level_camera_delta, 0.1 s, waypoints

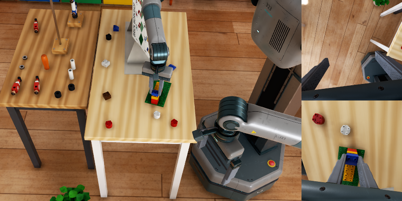R 81 1275 1049, 0 100 0, -96 0 28, 30. L 238 962 514, 0 100 0, -45 0 90, 128. Base. Camera 1365, 4 79 61, 100 -5 0

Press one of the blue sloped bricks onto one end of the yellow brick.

R501508500500501500470 L500500500500500500500 B500500500
